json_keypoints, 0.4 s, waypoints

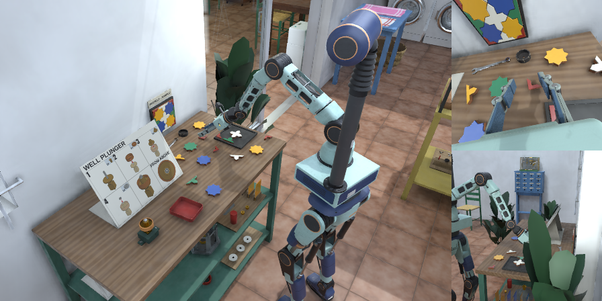R 722 198 66, 67 35 -65, 45 -89 -1, 59. Base. Camera -627 1073 1153, 64 -48 -61, -60 -80 0
{"arm": {"points": [641.7, 156.4, 144.5, 704.5, 233.3, 66.3, 740.3, 162.5, 65.7]}, "base": [0.0, 0.0, 0.000]}

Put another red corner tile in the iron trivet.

{"arm": {"points": [657.5, 163.4, 118.3, 729.2, 223.2, 40.0, 748.0, 185.3, 39.7]}}
